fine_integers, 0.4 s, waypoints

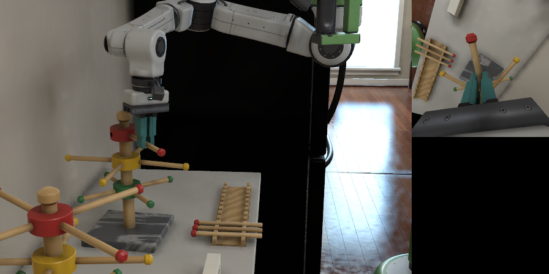R 852 129 279, 6 2 -100, 94 34 6, 11. Base. Camera 1017 1441 671, -22 -93 -28, -97 23 -1
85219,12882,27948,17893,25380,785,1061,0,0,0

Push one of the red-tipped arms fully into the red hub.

85286,12301,27971,16984,23787,3917,40,12,7,3
